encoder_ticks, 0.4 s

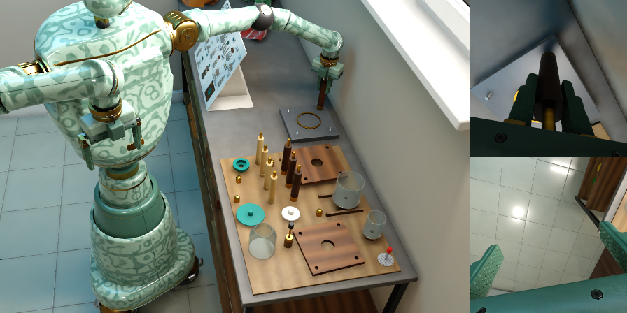R joints 133 37 -102 96 -101 122 -164, 430 -180 489, 1 0 -100, 0 100 0, 110. L joints 9 86 -36 41 135 -78 -102, 216 782 127, 0 0 -100, 95 31 0, 25. Torso joints 398. Base. Camera 1249 -489 1314, -55 45 -70, 61 79 3
3559,2471,889,3145,897,3439,183,110,2145,3024,1637,2511,3582,1156,882,25,398,0,0,2048

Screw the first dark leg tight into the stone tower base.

3559,2471,889,3145,897,3439,183,110,2145,3025,1636,2512,3584,1156,896,40,398,0,0,2048
